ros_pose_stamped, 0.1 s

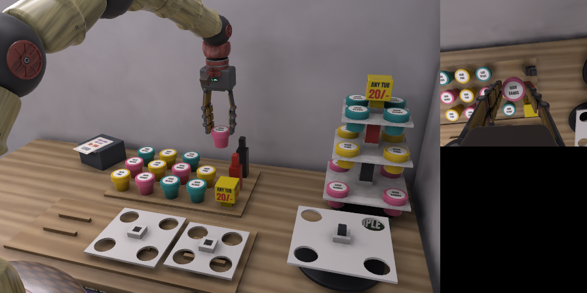R 801 -8 186, 1 0 -100, 10 -100 0, 56. Base. Camera -122 -487 618, 80 42 -43, 45 -89 -4
pose: {position: {x: 0.8014, y: -0.0085, z: 0.1864}, orientation: {x: 0.999, y: 0.048, z: 0.005, w: 0.002}}
gripper: {position: 0.0563}
base: {forward: 0.0000, left: 0.0000, turn_left: 0.000}

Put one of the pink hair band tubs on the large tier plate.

pose: {position: {x: 0.7758, y: -0.0524, z: 0.2049}, orientation: {x: 0.999, y: 0.048, z: 0.001, w: 0.002}}
gripper: {position: 0.0528}
base: {forward: 0.0002, left: 0.0002, turn_left: 0.000}
